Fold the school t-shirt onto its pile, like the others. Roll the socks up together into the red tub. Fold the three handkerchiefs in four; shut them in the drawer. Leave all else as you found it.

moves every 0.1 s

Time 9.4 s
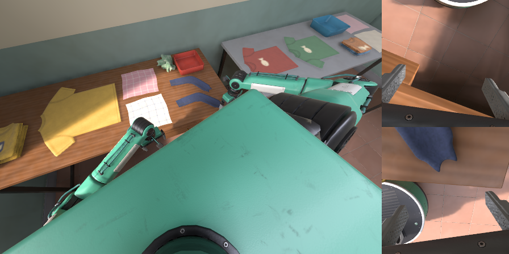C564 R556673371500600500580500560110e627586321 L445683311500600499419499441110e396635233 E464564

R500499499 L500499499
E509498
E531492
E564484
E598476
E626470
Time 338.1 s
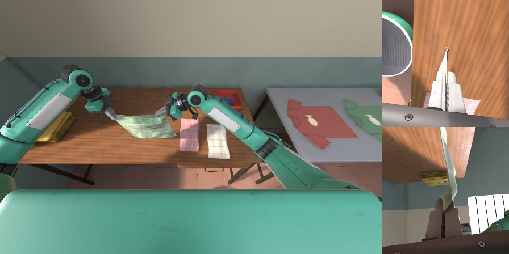C555 R458615349416554504501508400002e580623307 L406622349510599499500501600002e351594275 E500554

hold
hold
hold
hold
hold
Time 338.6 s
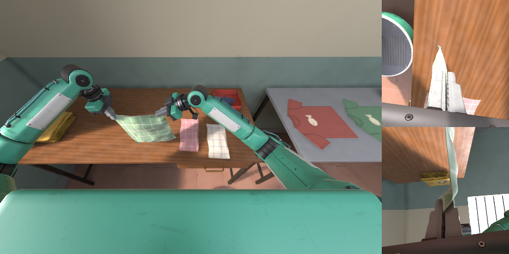C555 R458615349416554504501508400002e580623307 L406622349510599499500501600002e351594275 E500554

R501499498500500500500
R501499499
L501499499
hold
hold
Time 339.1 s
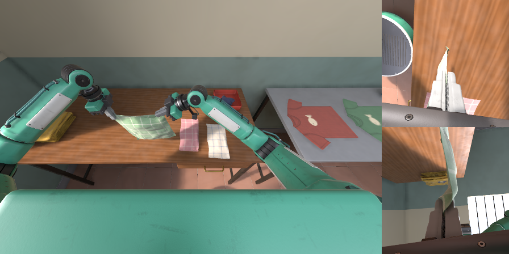C555 R457615349416554504501508400002e580623308 L406622349510599499500501600002e351594275 E500554

hold
hold
hold
hold
hold
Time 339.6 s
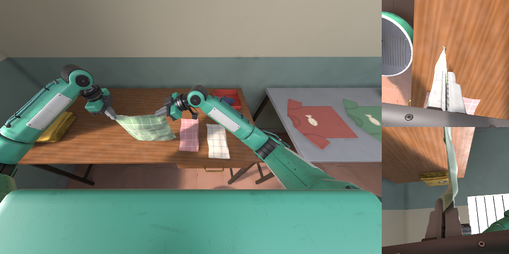C555 R458615349416554504501508400002e580623308 L406622349510599499500500600002e351594275 E500554

hold
hold
hold
hold
hold
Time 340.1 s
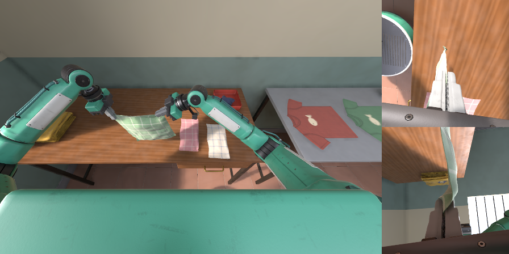C555 R458615349416554504501508400002e580623308 L406622349510599499500500600002e351594275 E500554

hold
hold
hold
hold
hold
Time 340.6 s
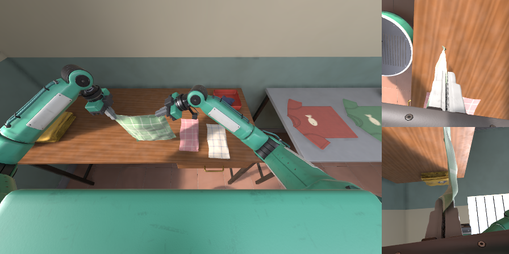C555 R458615349416554504501508400002e580623308 L406622349510599499500500600002e351594275 E500554

hold
hold
hold
hold
hold
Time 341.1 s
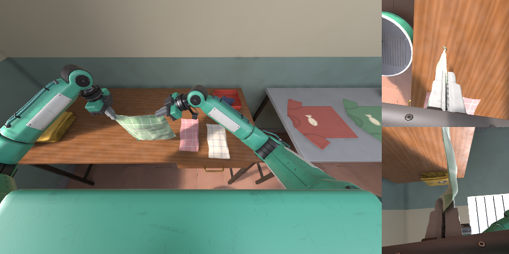C555 R458615349416554504501508400002e580623308 L406622349510599499500500600002e351594275 E500554

hold
hold
hold
R501499495 L499499495
R499499490 L497499490e493490493
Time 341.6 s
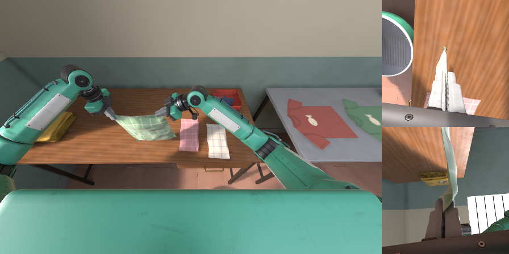C555 R457616348416554504501508400002e580623307 L406622348510599499500500600002e351594275 E500554

R496501483 L494501483e486482485
R493502478 L492502478e485482480
R493506478 L492506477
R495509482 L493509482
R498515490500501500500 L496516491500500501500
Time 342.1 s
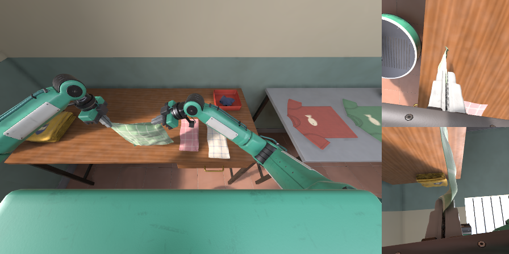C555 R454619340416554504501508400002e579627305 L402625340510599500500500600002e344586265 E500554

R500520499 L499521499
R502523504 L500523504
R502523508 L500522507
R502520512 L501520512
R502518517 L501519517
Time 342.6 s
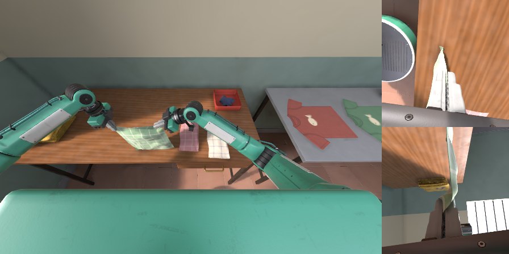C555 R454631343416554504500508400002e579631301 L402637344510600499500501600002e346590266 E500554

R502516521 L500517521
R502516523 L500516523
R502515522e496495506 L501515522
R502515521 L501514521
R502514521 L500514521
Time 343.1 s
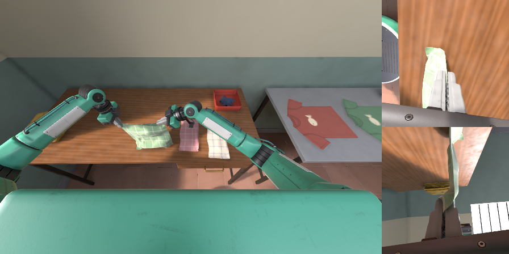C555 R454639354416554504500508400002e577630302 L402645354510599499500501600002e352597273 E500554

R502514521 L500514521
R501513522 L500514521
R501513522 L500513522
R502513522 L500513522
R502513522 L501513522
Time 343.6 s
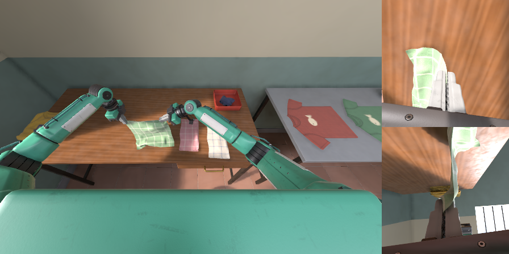C555 R454647366416554504500508400002e572628304 L402653366510599499500501600002e358602281 E500554

R502512522 L501513522
R502512523 L500513522
R502513523 L500513522
R501513522 L500512523
R502513522 L501512522e520509518
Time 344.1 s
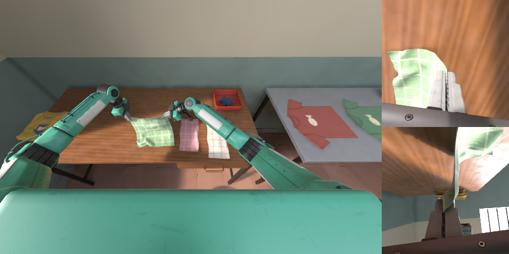C555 R454654378416554504500508400002e565626307 L402661378510599499500501600002e366605289 E500554

R502512522 L501512522
R502512522 L501513522
R501511522 L500512522
R501510520 L500511520
R502508518 L500508517
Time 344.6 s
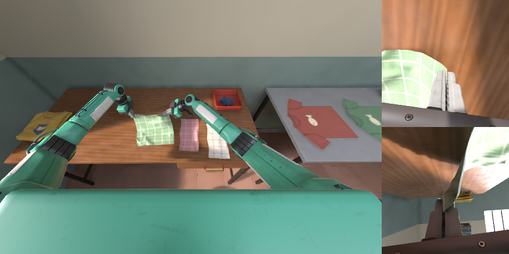C555 R454661389416554504500508400002e556622311 L402667389510599499500501600002e376607298 E500554

R502506512 L501505511
R502503507 L501502506
L500501502
R502499500
hold
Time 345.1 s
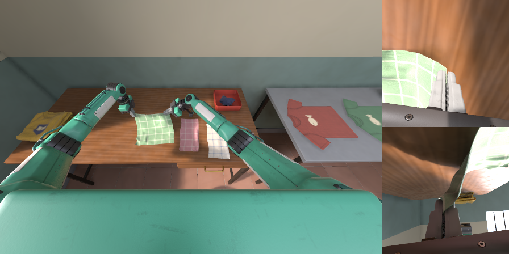C555 R454663392416554505500509400002e552620312 L402669392510600500500500600002e379607301 E500554

hold
hold
R503499498501499500500 L502499497
R504499496502498500500 L503499494501500500500
R507500493503496501500 L505500489502500501500
R509501490504495501500 L507501484503499501500
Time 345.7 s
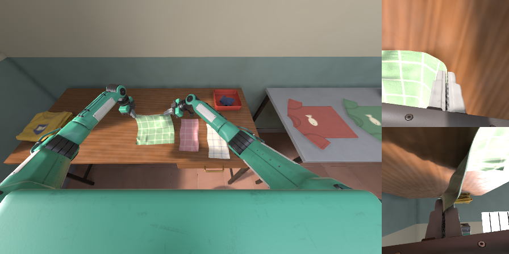C555 R455663390415553503504512401002e553621312 L403669390509600502500498600002e377608299 E500554

R510502487506493501500 L509501481504499501500
R510502486507492500500e510502498 L509501480504499500500
R509502485507491500500 L508501480504499501500
R508502485508491501500 L506501481504500501500
R505502484509489501500 L504501482505500501500
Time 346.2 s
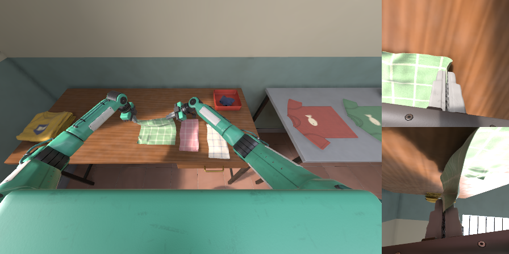C555 R459665384415552497518524405002e558624309 L407671381508599509499491600002e371611289 E500554

R504502484510488501500 L503501483506499501500
R503501483510487501500 L502501484507499501500
R504502483511487501500 L502500485507499501500
R503501483511487501500 L502500486506499501500
R503502483511487501500 L501500486506499501500
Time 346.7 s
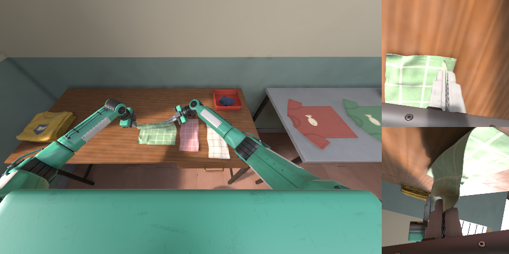C555 R460666376416552487539542418002e560626308 L407672374506598521497479598002e364612279 E500554

R503502484510486501500 L501501487506499501500
R503503485510486501500 L501500487507499501500
R502503486511487501500 L501501488507499501500
R503504486511487501500 L501501488507499501500
R503504487511487501500 L502502489506499501500
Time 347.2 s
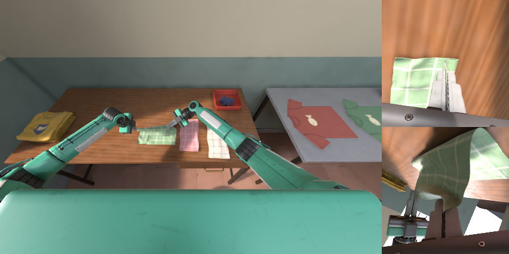C555 R461669369419554477555557439002e561627307 L408673368504594533496468595002e360612270 E500554

R503504487511487501500 L502503489506499502500
R503505488511487501500 L501504489506499502500
R503506488510487501500 L502503490507499501500
R502506488510487501500 L502503490507499501500
R502506488511487501500 L501504490507499501500
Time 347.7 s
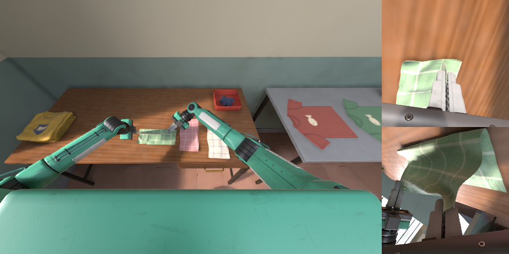C555 R462672363425558469566567465002e561627307 L408675363501590543495457590002e357612263 E500554

R503506489511487501500 L501505490507499501500
R503507489511487501500e498496504 L502505491507499501500
R502507489511486501500e498496505 L502505491506499501500
R503507490511487501500e497498503 L501504491506499501500
R503507490511487501500e496499502 L501504491507499501500
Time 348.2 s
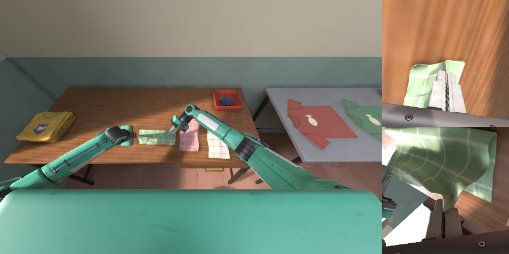C555 R463676358431563464569572495002e561626308 L408678358499585553494447584002e355613256 E500554

R502508490511487501500e496497502 L501505491507499501500
R502508491511487501500e496498502 L502507491507499501500
R502509491510487501500 L502507492506499501500
R503511490510487501500 L501508491506499502500
R503512489511487500500 L501509490507499502500
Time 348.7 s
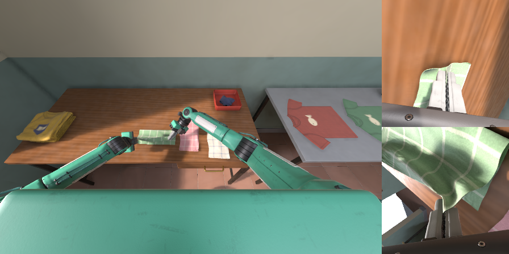C555 R463682353439569461565571525002e560626308 L409682354496578563495437578002e356616249 E500554

R503512489510488501500 L501511490506499501500
R502512490508490501500 L502510491505499500500
R501510493506493501500 L501508493504499501500
R501506495504496500500 L501505495
L501502497
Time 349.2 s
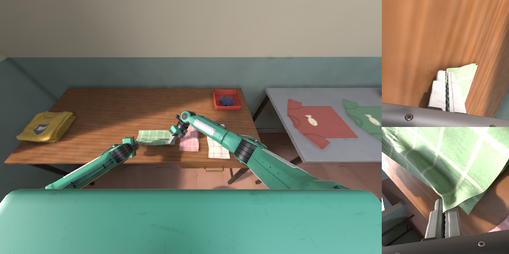C555 R464687350444573461560568542002e559627307 L409687351494573568494432573002e358620243 E500554

hold
hold
hold
R501497500499501500500 L501497500
R500495502498502500500 L501495502499500500500
R500491505497504500500 L500492504498500499500
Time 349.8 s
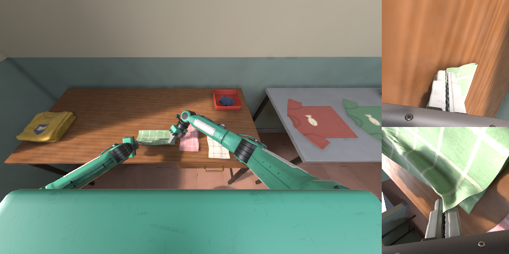C555 R464686351443573461561569539002e559627307 L409686352494574567494433574002e358619244 E500554

R500487507495506500500 L500490506497500499500
R500483509493508500500 L500487508496501499500
R499482511492510499500 L500486509495501500500
R499483512492510499500 L499486511495501500500
R499484513492510500500 L500486512495501499500
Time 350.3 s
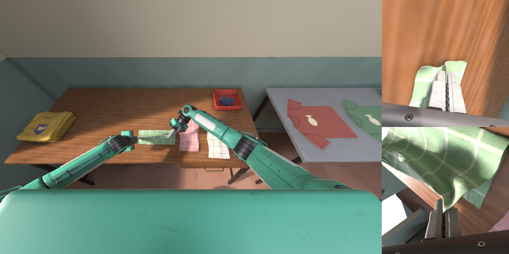C555 R463678356438568461567572520002e559625309 L408680357496579561494439579002e356616250 E500554

R499485513492510500500 L500486512495501499500
R499485514492511499500 L500486512495501499500
R499485515492511499500 L500486514495501499500
R499485515491511499500 L500486515495501499500
R499486515491511499500 L500487516495501499500
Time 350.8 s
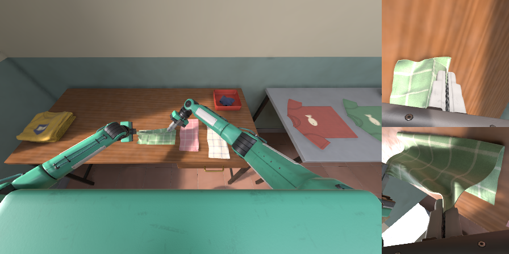C555 R462671364432563464569572495002e557622311 L408674364499585553494447584002e356613258 E500554

R499488516491511499500 L499489516495501499500
R498490517492511500500 L500491516495501499500
R498492517492511500500 L500494516495500500500
R499496517492511499500 L499496517495500500500
R499497518492510499500 L499498517495501499500
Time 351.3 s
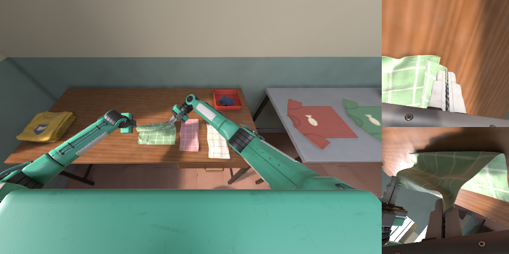C555 R461668374426559468567568471002e553618314 L407671373501589545495455589002e359613268 E500554

R498498518492510499500 L499499517495501499500
R499498518492511499500 L500499518495501499500
R499498517492510499500 L500499517496501500500
R500498515493508500500 L500498514496501500500
R499498509496506500500 L500498510
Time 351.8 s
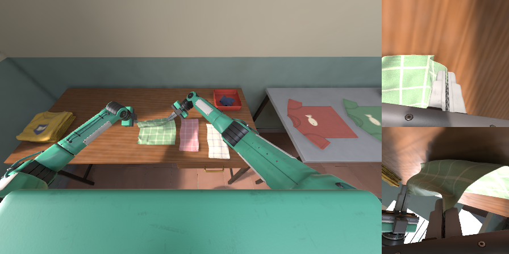C555 R460667383422556473561562451002e544612317 L407671382503593538496463593002e364613277 E500554

R500499505498504500500 L499498506498500500500
R501499501499502500500
hold
L501499499
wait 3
R502497498
